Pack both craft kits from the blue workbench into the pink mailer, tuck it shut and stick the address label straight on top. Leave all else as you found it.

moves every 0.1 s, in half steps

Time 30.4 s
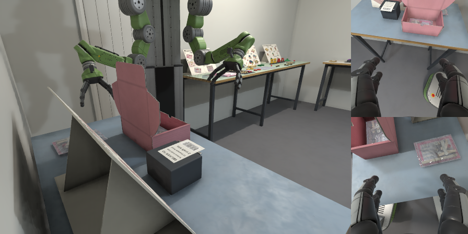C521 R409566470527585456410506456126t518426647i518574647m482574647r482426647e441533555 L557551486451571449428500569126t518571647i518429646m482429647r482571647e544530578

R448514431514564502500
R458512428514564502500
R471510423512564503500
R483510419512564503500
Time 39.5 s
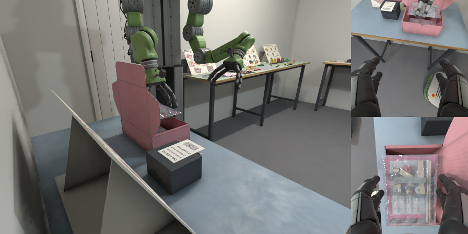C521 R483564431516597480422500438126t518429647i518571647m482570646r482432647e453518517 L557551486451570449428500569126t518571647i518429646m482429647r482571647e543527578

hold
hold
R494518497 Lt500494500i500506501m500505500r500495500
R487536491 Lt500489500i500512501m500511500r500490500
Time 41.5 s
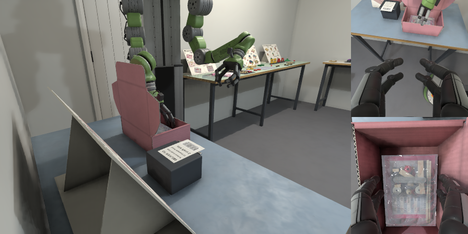C521 R480584429516597480422500438126t518429647i518571647m482570646r482432647e452523517 L557551486451570449428500569026t518526645i518483644m482483644r482517644e543528578

R498498502 Lt500490498i500509498m500509498r500491498
Lt500502502i500490503m500490503r500510503
Rm500496501r500504501 Lt500502501
Rm500500501r500500501
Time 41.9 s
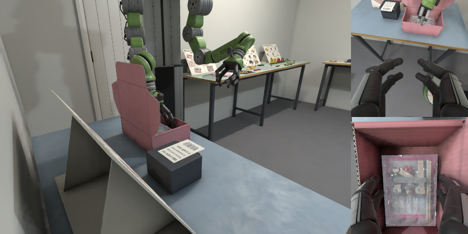C521 R480584429516597480422500438126t518429647i518571647m482570646r482432647e452523518 L557551486451570449428500569032t518525647i518477646m482477647r482523646e543528578

Rt500499500i500501500m500501500r500499500
hold
hold
Rm500501500r500497500
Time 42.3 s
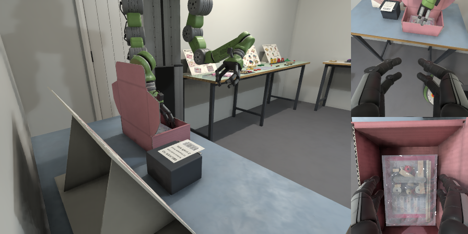C521 R480584429516597480422500438126t518428647i518572647m482572646r482429647e452523518 L557551486451570449428500569034t518525647i518475647m482475647r482525647e543528578

hold
hold
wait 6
R500474502
R500446502
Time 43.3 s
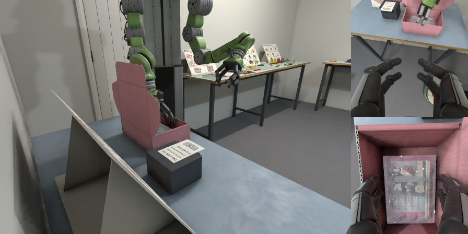C521 R480581429516597480422500438126t518428647i518572647m482572647r482428647e452522518 L557551486451570449428500569034t518525647i518475647m482475647r482525647e543528578

R498416504
R496404517
R490422551
R482456591
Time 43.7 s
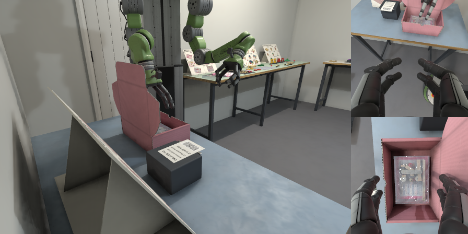C521 R479565434516596479422499438126t518428647i518572647m482572647r482428647e451520521 L557551486451570449428500569034t518525647i518475647m482475647r482525647e543528578

R478484607e479528587 Le502498498
R479494603
R483502580
R488502556
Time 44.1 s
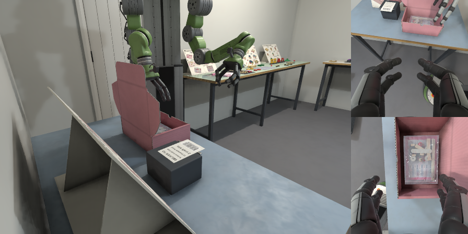C521 R475563455516596479422499438126t518428647i518572647m482572647r482428647e447525539 L557551486451570449428500569034t518525647i518475647m482475647r482525647e543528578

R495502527
hold
hold
R498500504
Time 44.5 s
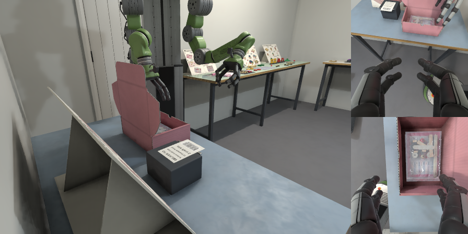C521 R475563457516597480422500438126t518428647i518572647m482572647r482428647e447525541 L557551486451570449428500569034t518525647i518475647m482475647r482525647e543528578

hold
hold
B500503496
B502508487
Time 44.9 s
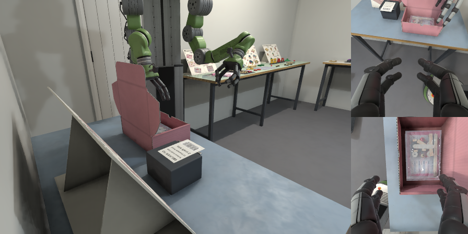C521 R474563457516597480421500438126t518428647i518572647m482572647r482428647e447525542 L557551486451571449428500569034t518525647i518475647m482475647r482525647e544528578

R500500500500502500500 B503515476
B505521467
R506498501500500500500 B506527458
B508532449
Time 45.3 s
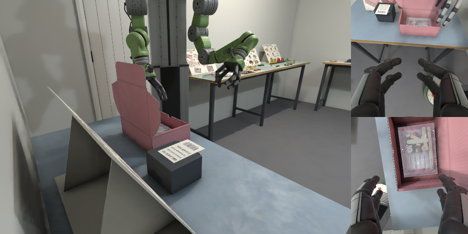C521 R470563459514597478415500447126t518428647i518572647m482572647r482428647e451525545 L555551479446571454436500576034t518525647i518475647m482475647r482525647e550528573

B509537441
B510541435
B511545429
B512548423
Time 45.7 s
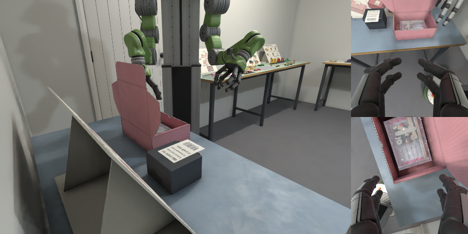C521 R463563465509597476406500465126t518428647i518572647m482572647r482428647e460525553 L550551468438571466452500587034t518525647i518475647m482475647r482525647e563528562

B514550419
B514552417
B515553415
B514553414
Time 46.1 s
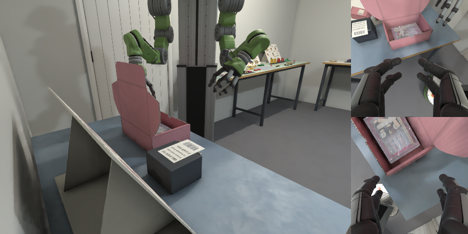C521 R456563473503597474401500488126t518428647i518572647m482572647r482428647e474525559 L542551456431570482474500597034t518525647i518475647m482475647r482525647e576528544

B514552416
R498500502 B514552418
B514550420
B512547425
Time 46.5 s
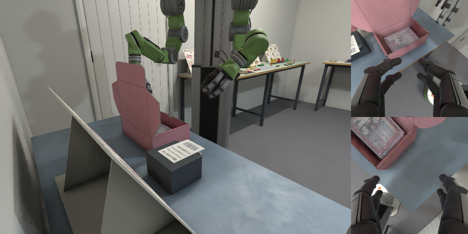C521 R451563483497597474401500512126t518428647i518572647m482572647r482428647e489525562 L530551446429570498497500600034t518525647i518475647m482475647r482525647e584528523

B511543430
B510539437
B509535444
B507530452
